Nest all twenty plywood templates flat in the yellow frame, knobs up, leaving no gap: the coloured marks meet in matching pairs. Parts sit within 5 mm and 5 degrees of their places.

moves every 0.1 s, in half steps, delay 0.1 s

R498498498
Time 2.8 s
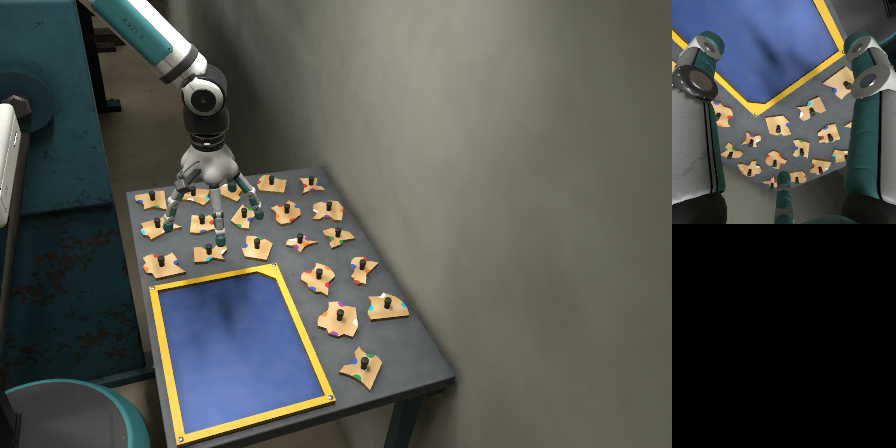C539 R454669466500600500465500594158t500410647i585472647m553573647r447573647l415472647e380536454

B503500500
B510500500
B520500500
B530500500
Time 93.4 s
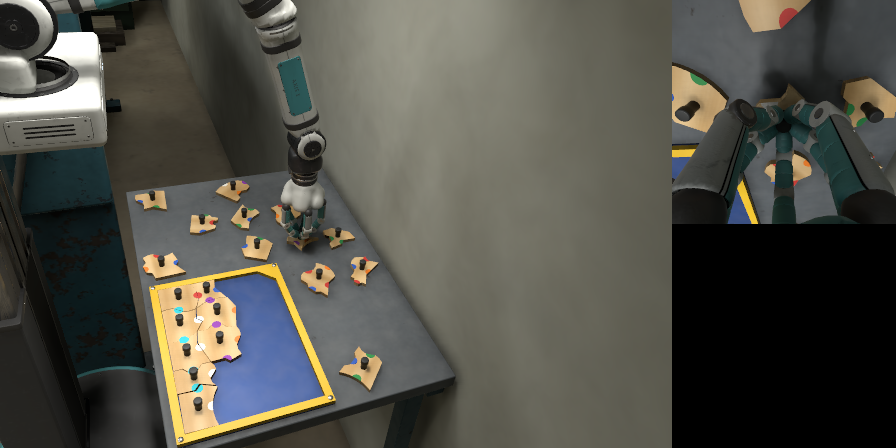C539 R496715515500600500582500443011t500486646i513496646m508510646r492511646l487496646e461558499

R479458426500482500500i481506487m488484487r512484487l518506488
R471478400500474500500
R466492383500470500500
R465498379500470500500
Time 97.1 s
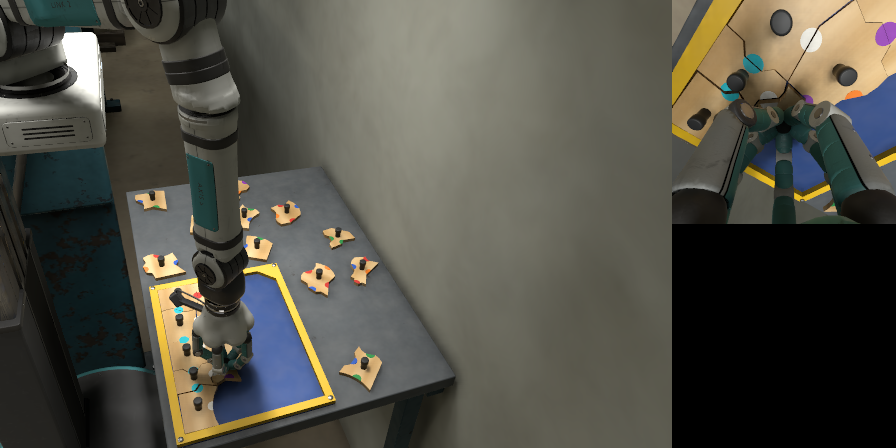C539 R467718416500600500597500523009t500487645i512496645m507510645r493510645l487496645e456555422

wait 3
Rt500507496i490503494m494492495r506491494l509502495
R498502502t500499500i499500500m500499500r500499500l501500500
Ri501500500m500501500r500501500l499500500
Rm500501500r500501500
Rt500500499i501500499m500501499r500501499l500500499
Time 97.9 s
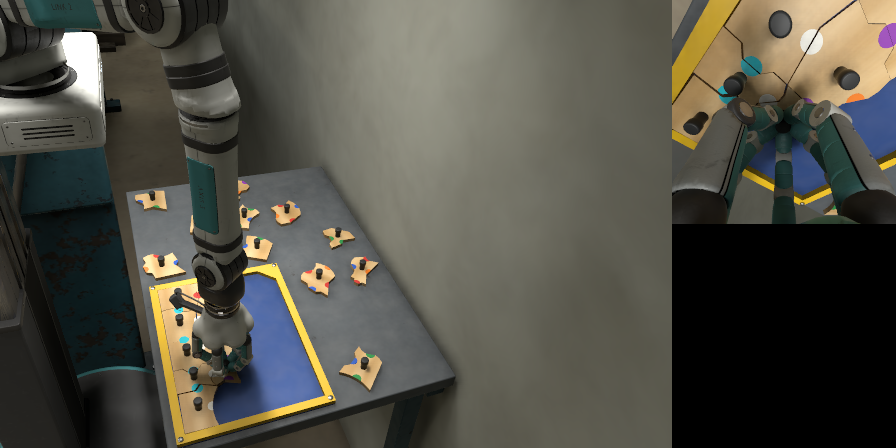C539 R467719416500600500597500523012t500485646i513495646m508511646r492511646l486495646e456556422

R498498500t500499499m501501499r500501499l499500499
R498478500t500496500i504499500m503503500r498503500l496499500
R498458504500502500500t500495500i504498500m503504500r497503500l496498500
R494456522500504500500t500497500r497503500l497499500
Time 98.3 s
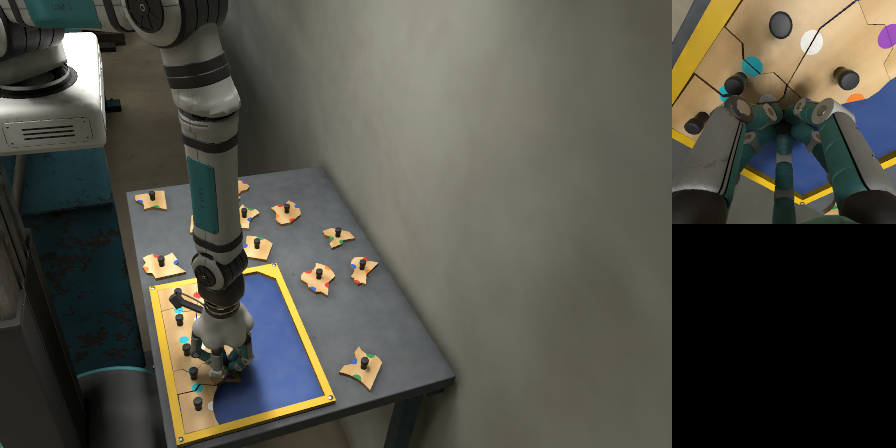C539 R467718416500600500597500523016t500483645i515495645m509513645r491513645l484495645e456554422

R491464541500506500500t500498501i503499501m502503501r498503501l498499501
R490478557500508500500
R491488566500508500500t500499501i502500501l499499501
R489494567500510500500i502500501l499500501
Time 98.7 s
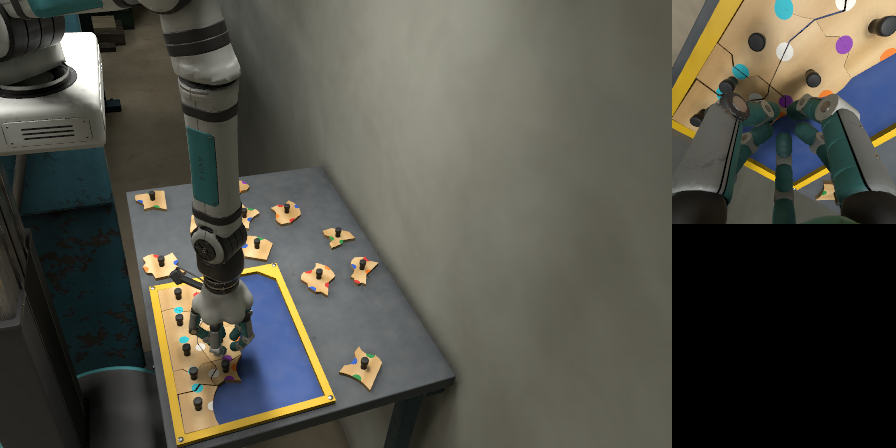C539 R466711423500600500598500519025t500480646i519493646m512516646r488516646l481494646e456547428

R486494581500512500500t500499500
R484496607500514500500
R481498625500518498500
R479500631500518498500
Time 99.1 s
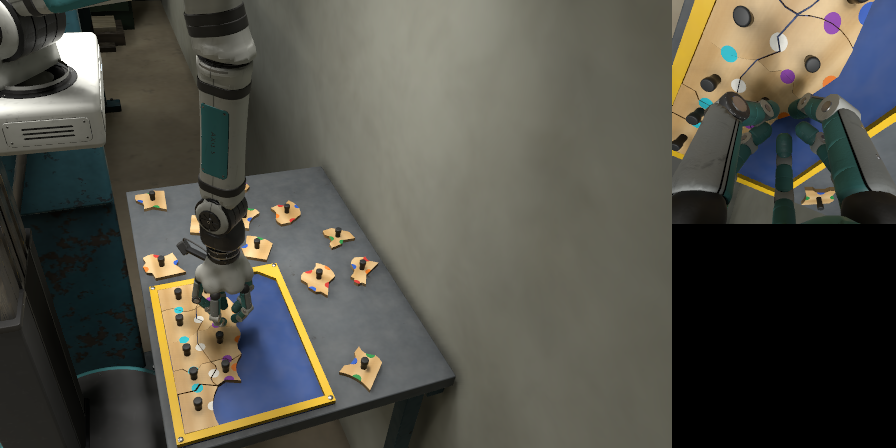C539 R463710442500600500600500510026t500479646i520493647m512517646r488517647l480494647e461545443

R479500631502518500500
R479498631502518500500r499501500
R481498629502518500500
R481500629502518500500
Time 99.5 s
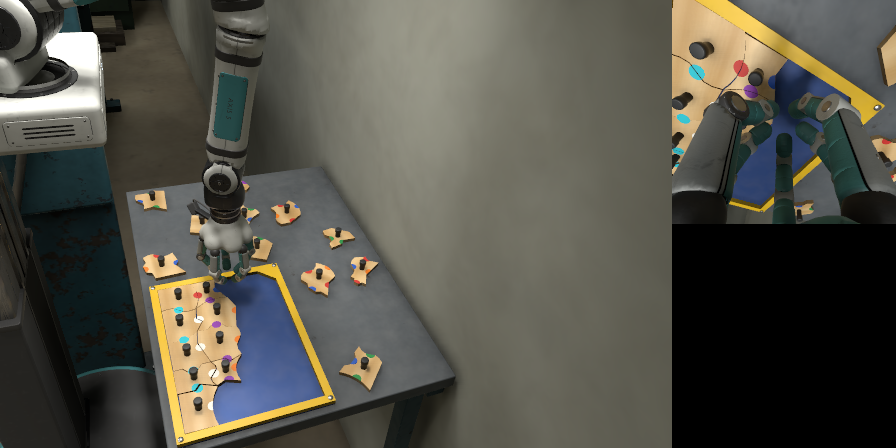C539 R459710471500600499600500496026t500478646i520493647m512517646r488517647l480494647e463545472

R481500629502520500500
R483498629502520500500
R483498629502518500500
R483498629502518500500
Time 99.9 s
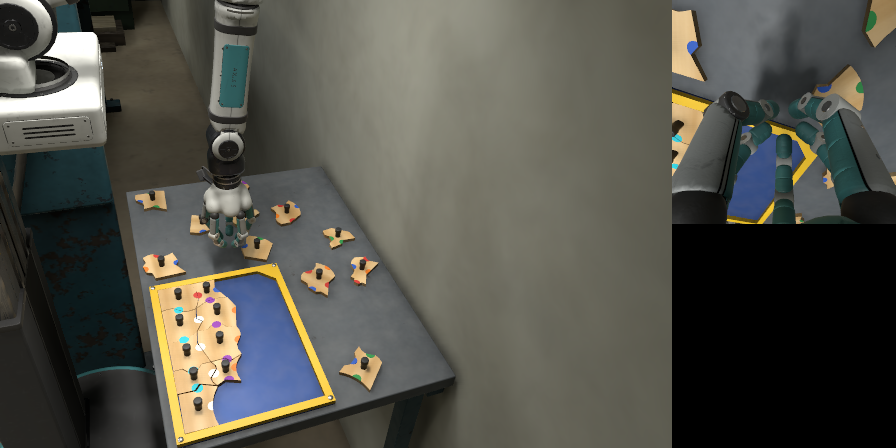C539 R455710499500600499598500481027t500478646i520493647m512517646r487518647l480494647e455545500

R484500617502516500500
R487498599502514500500
R492498588502512500500
R493496594500514498500
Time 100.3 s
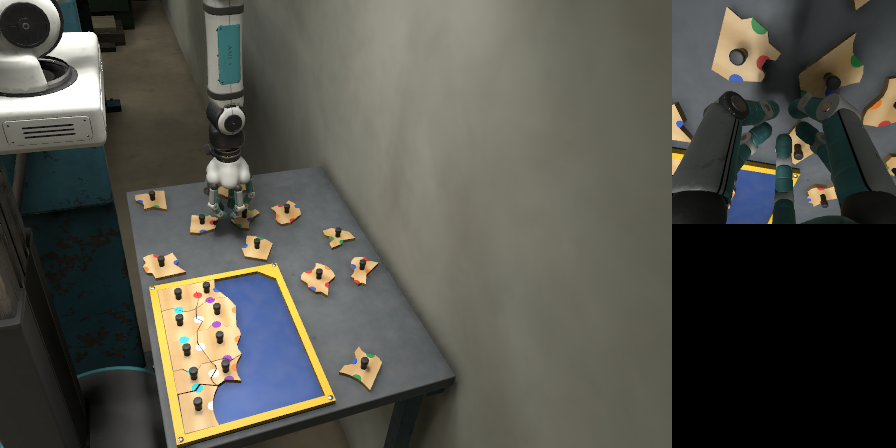C539 R451710525500600500595500469027t500478646i520493647m512517646r487518647l480494647e444546518

R488496611500516498500
R483498625500518500500
R481500623502518500500
R485502603502516500500
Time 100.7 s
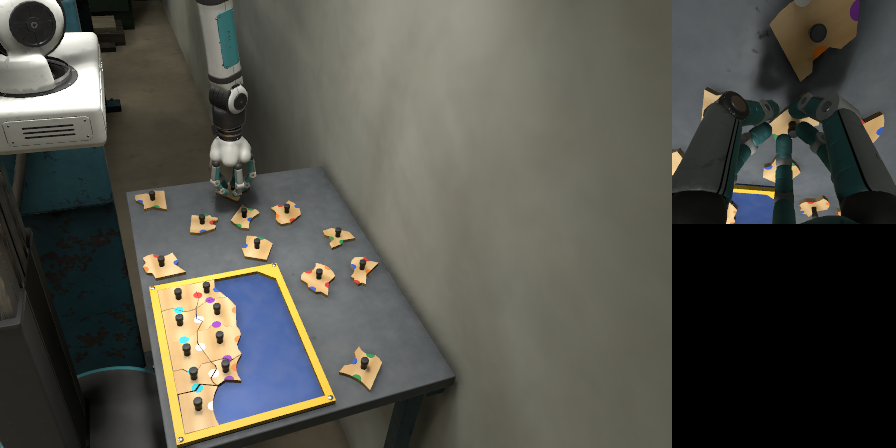C539 R448710549500600499591499459027t500478646i520493647m512517646r487518647l480494647e433548529

R489502573502512500500
R491502541
R497500516502502500500
hold
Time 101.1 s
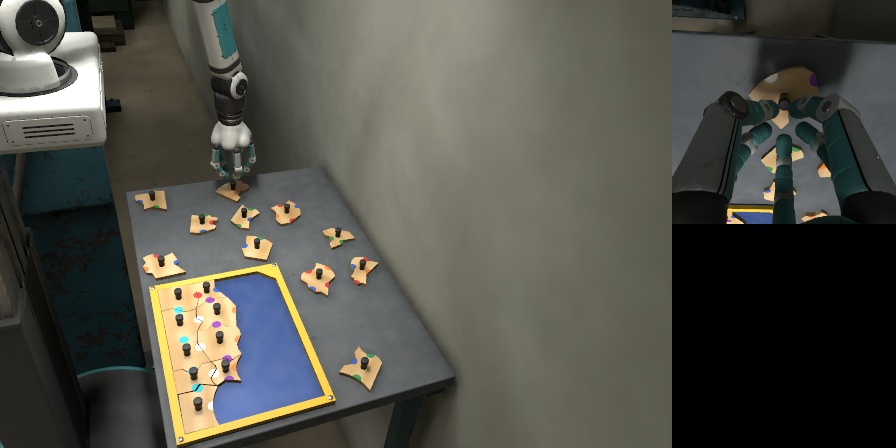C539 R446711566500600499587499451027t500478646i520493647m512517646r487518647l480494647e427552535

hold
R498498498
hold
hold
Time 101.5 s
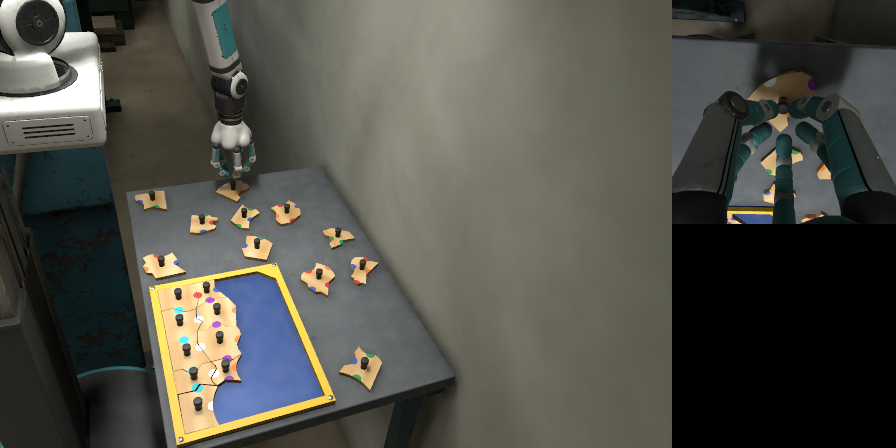C539 R446711567500600500587500451027t500478646i520493647m512517646r487518647l480494647e427553535

R500498494
hold
hold
hold
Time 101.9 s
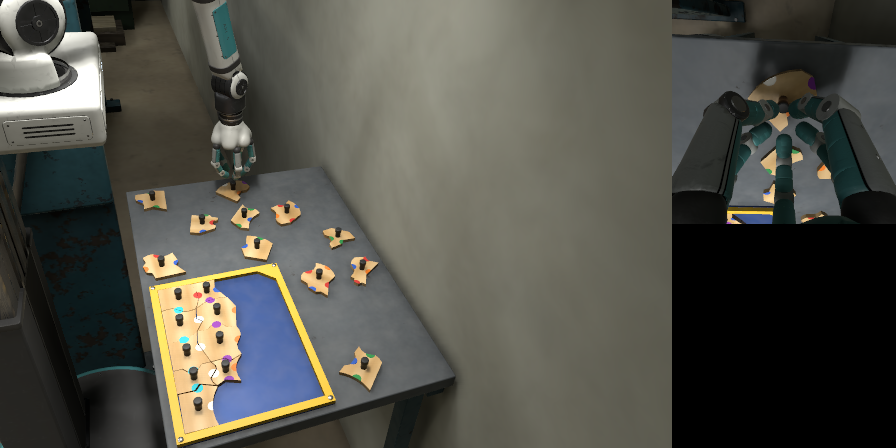C539 R446711566500600500587500451027t500478646i520493647m512517646r487518647l480494647e427553535

R498514498
R498530498
R498536498
R500532498t500501500i498501500m499499500r501499500l502500500
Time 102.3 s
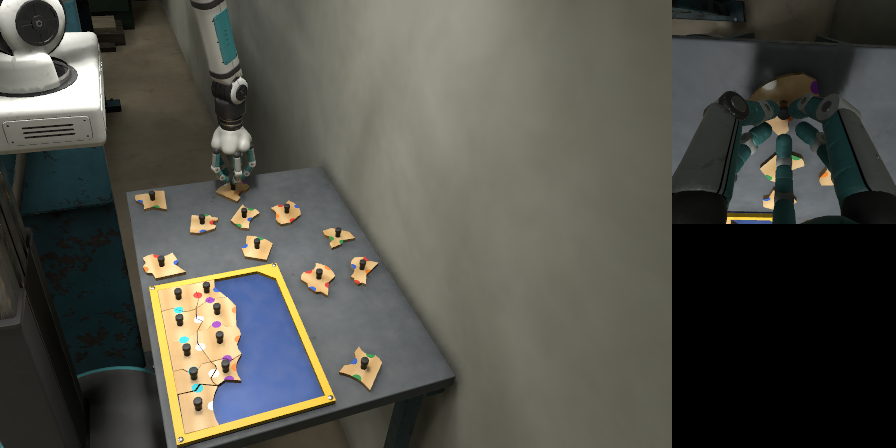C539 R446715566500600500587500451027t500478646i520493647m512517646r487518647l480494647e427556536

R498522498t500504500i495502500m497497500r503496500l505501500
R498512498t500508500l506501500
Rt500504500i495502500m497496500r503496500l506502499
Rt500504500i495502500m497496500r503496500l505502499
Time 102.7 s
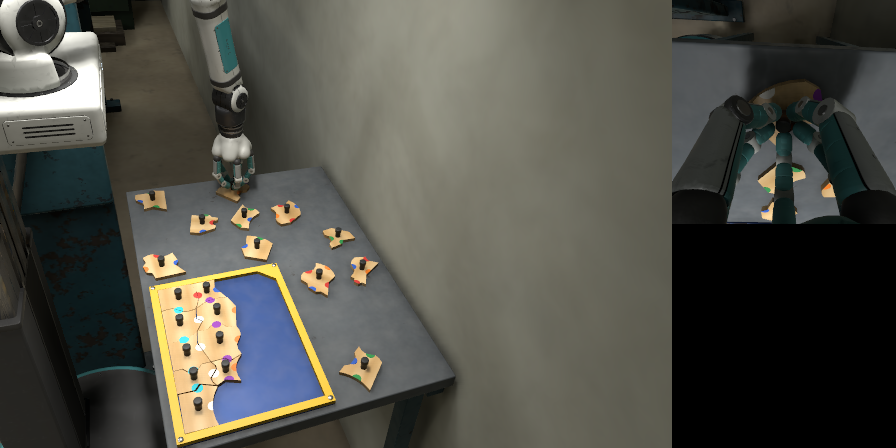C539 R446720566500600500587500451018t500484646i516495647m510514646r489515647l484495647e428561537

Rt500503500i496501500m498496500r503496500
R500494498t500503498i495501497m498496497r503496497l505502497
R498478498t500508495i487504491m493489492r507490492l513504492
R498458494t500513492i481506486m488484487r511484487l520507487
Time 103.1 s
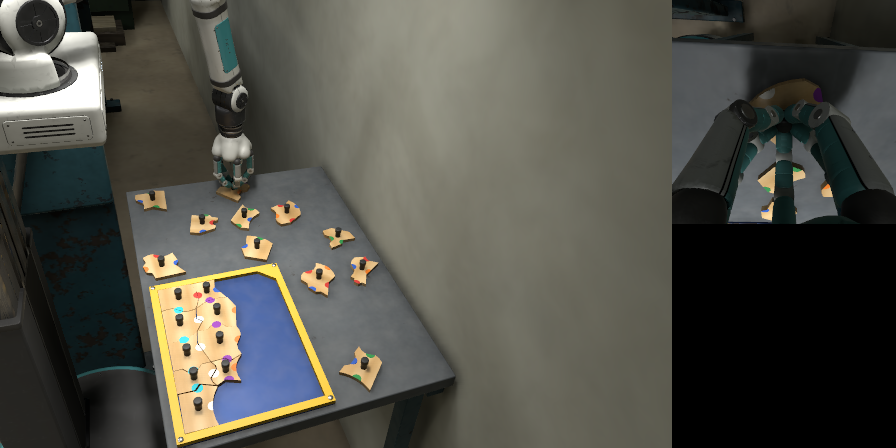C539 R446719566500600500587500451012t500486646i513496647m508512646r492512646l487496646e428561537

R502444476500498500500i481507487l520506487
R507442452500494500500t500513492i481507487m488485487r511485488l520506486
R512458419500488500500m488484487
R518478391500484500500
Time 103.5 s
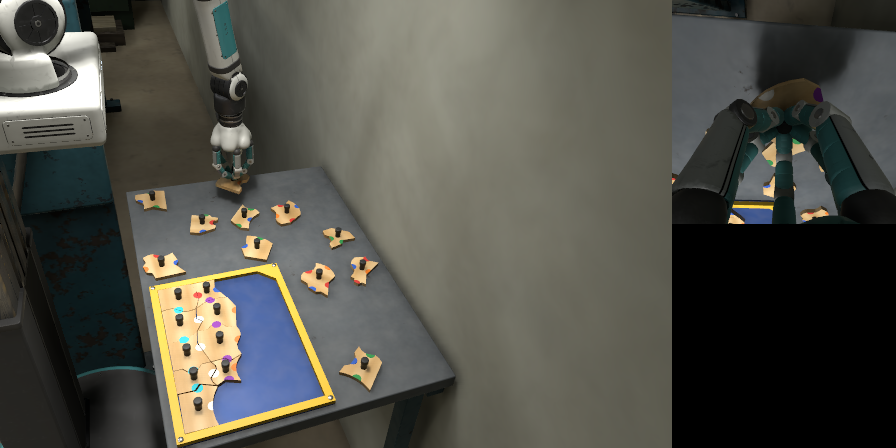C539 R447708560501600501589500454010t500487645i512496646m508511645r492511645l488496646e428550533

R519492373500482500500
R520496367498480500500
R520498365498480500500
R520498367500480500500
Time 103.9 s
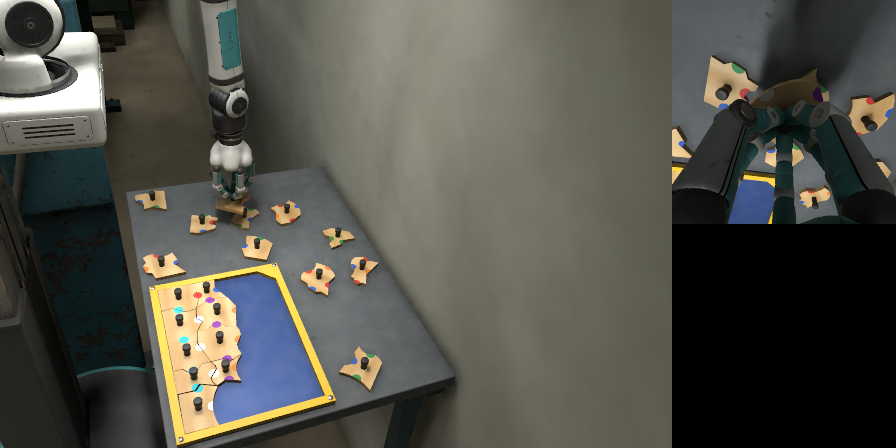C539 R451707532500600500594500467010t500487645i512496646m508511645r493511645l488496645e438544522

R519498369500480502500
R521498373500480500500
R523496371498480500500
R523496369498480500500
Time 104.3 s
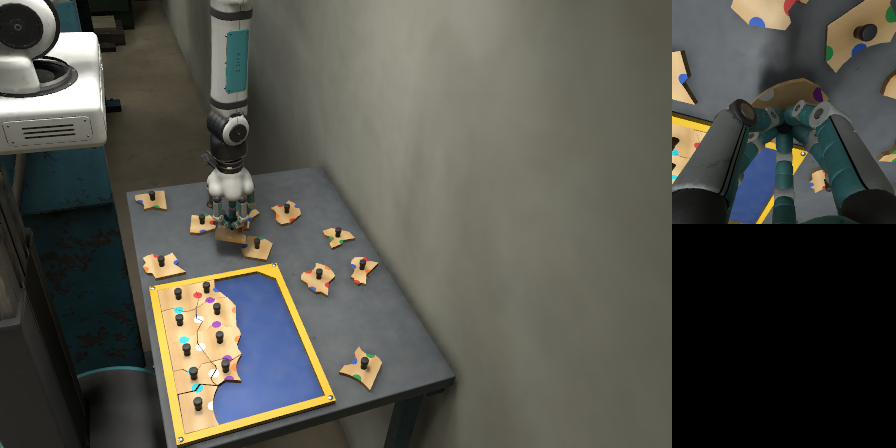C539 R456707504500600501598500481010t500487645i512496646m508511645r493511645l488496645e452543504

R522498367498480498500
R522500365498480498500
R520500365498480500500
R520498365500480500500
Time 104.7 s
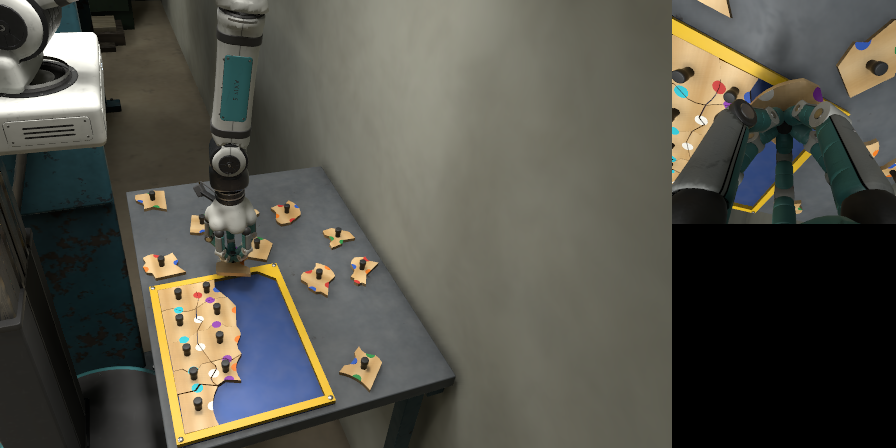C539 R461707475500600500600500497010t500487645i512496646m508511645r493511645l488496645e461542478

R522498367500480500500
R522500367498480500500
R524500367498480500500
R523498369498480500500
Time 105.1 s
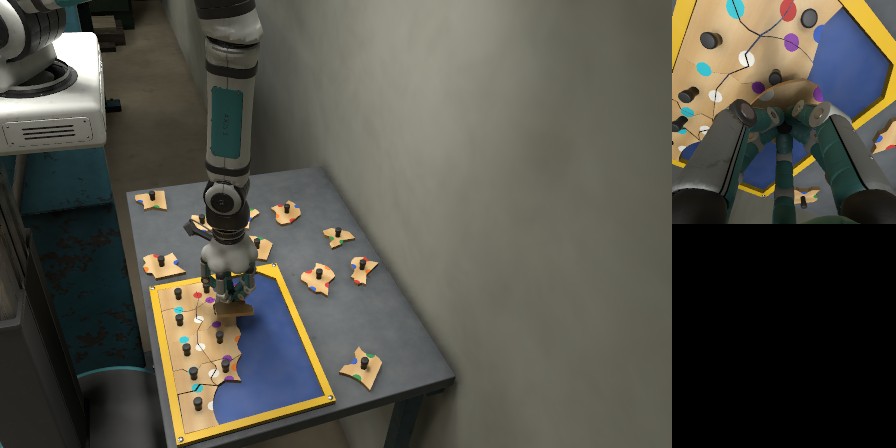C539 R465707446500600501599500512010t500487645i512496646m508511645r493511645l488496645e461542449

R521498379498482500500
R520496391500484500500
R524496395500486500500m488485487r510485488l521505486
R522500389500484498500
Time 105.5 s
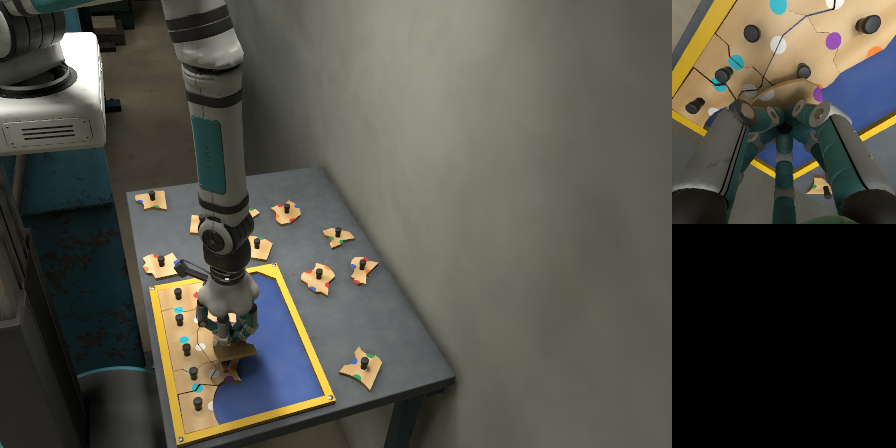C539 R469707421499600500597500525010t500487645i512496646m508511645r493511645l488496645e455544430

R516504393500484498500
R510506417498488500500
R508508446498492500500
R504504476
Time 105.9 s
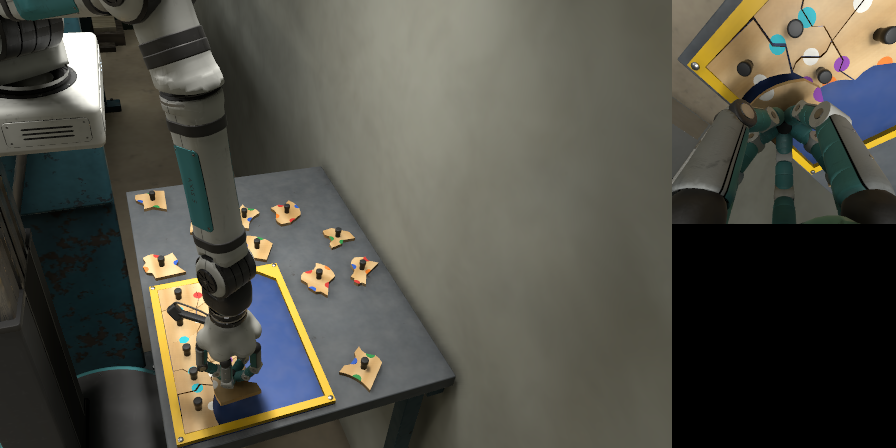C539 R473708400500600501594500535010t500487645i512496646m508511645r493511645l488496645e450547417

R498500496498498500500
hold
hold
R498516502500508500500
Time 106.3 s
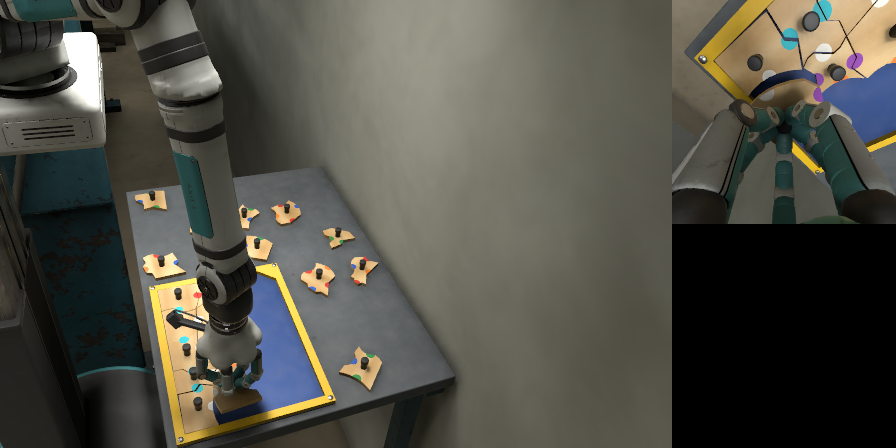C539 R473709398500600500593500536010t500487645i512496646m508511645r493511645l488496645e449548415

R498534502500514500500
R498536502t500513492i482508487m488486488r509485489
R498530502
R498524502
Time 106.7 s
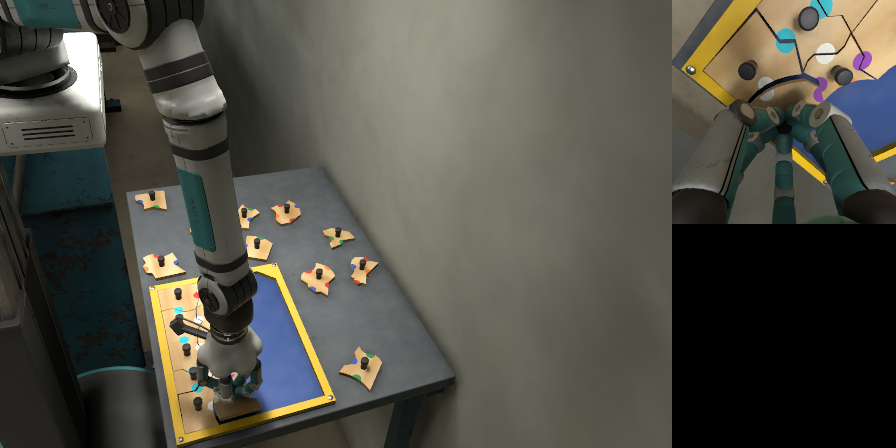C539 R473715399500600500595500530010t500487645i512496645m508511645r492511645l488496645e451554414

R498516500
R496510500
R496506500
hold
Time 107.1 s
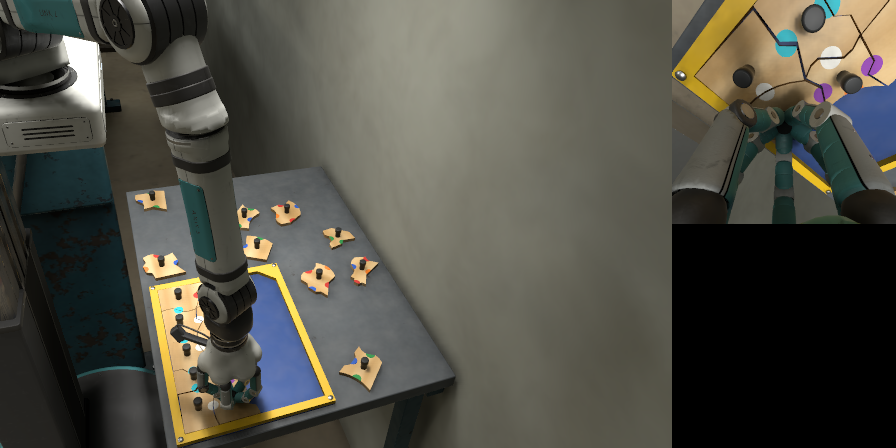C539 R473719398500600500595500530010t500487645i512496645m507511645r492511645l488496645e452558414

hold
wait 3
R496500504
hold
hold
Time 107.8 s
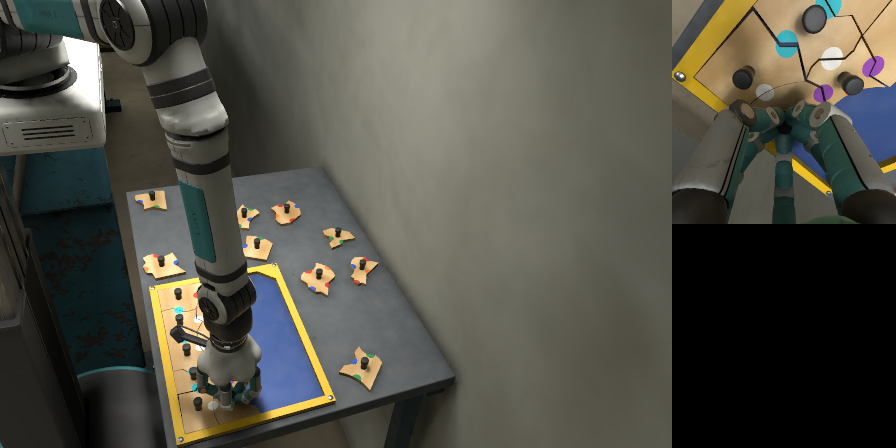C539 R472720398500600500595500530010t500488645i512497645m507511645r492511645l488496645e452558413

hold
R498500502t500510494i486505491m491489491r508489492l516504489
Rt500503498i495502498m497496498r503496498l506501497
R498502502t500499500i501500500m500501500r499500500l499500500
hold
Rt500499500m500501500r500500499
R498498502i501500500m501500500r500501500l500500499
R498478502t500497500i503499500m502502500r499502500l498499500
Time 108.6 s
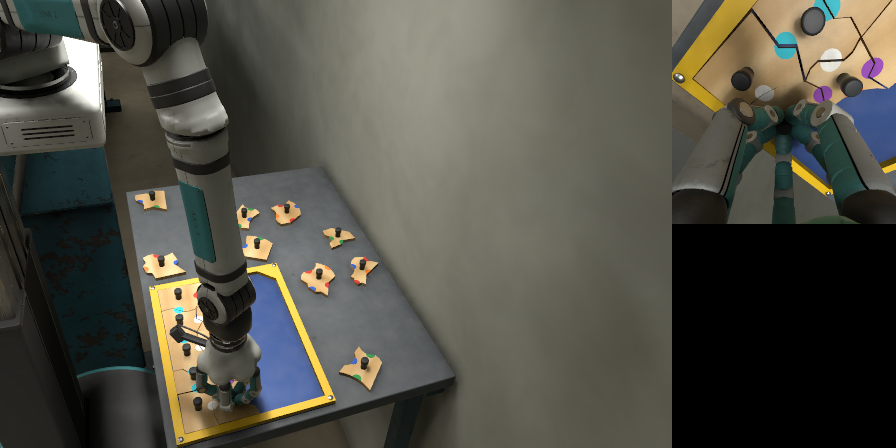C539 R472720399500600500595500530014t500486645i514496646m508513646r491512646l486495646e452558413

R498458504t500496499i504498499m503503499r498504499l496499499
R493454520500496500500t500497500r498503500l496499500
R485464543500492500500t500497501i504499501m502502501l496499501
R475476574500486500500t500497501i503499501m502502501r498502501l497499501
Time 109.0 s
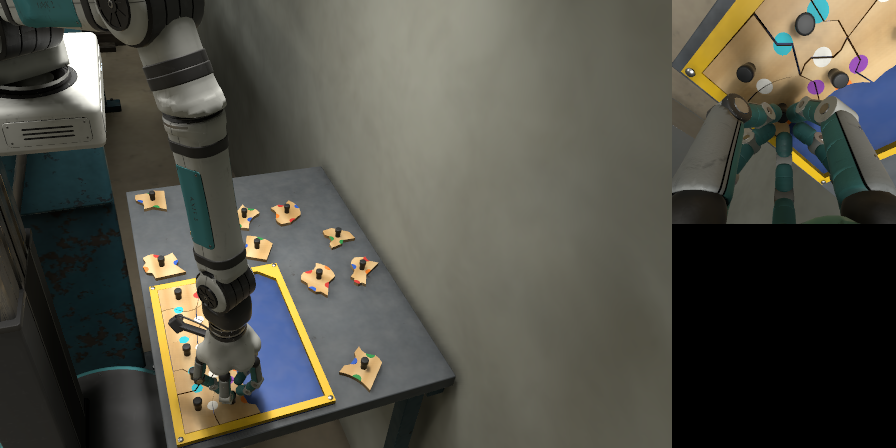C539 R472713400500600500595500531020t500482645i517495645m511515645r489515645l483495645e451552415

R469486600500482500500t500498501i502499501
R464492616500478500500t500498501m501501501r499501501
R461496622500476500500
R459498623500478500500
